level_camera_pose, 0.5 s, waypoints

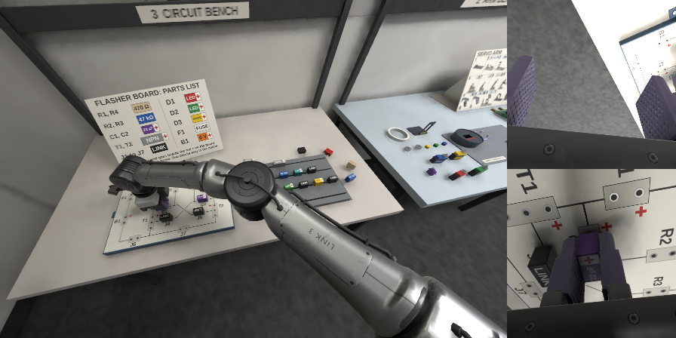R -314 527 263, 0 100 0, -21 0 98, 17. L -564 294 66, 0 100 0, 43 0 90, 94. Base. Head -25 52. Camera 558, 0 79 62, 100 0 0
R421632316500600500479500598017 L359573266500600500543500590094 B500500500 E500500

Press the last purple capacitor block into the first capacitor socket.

R421635316500600501479500598000 L359573267
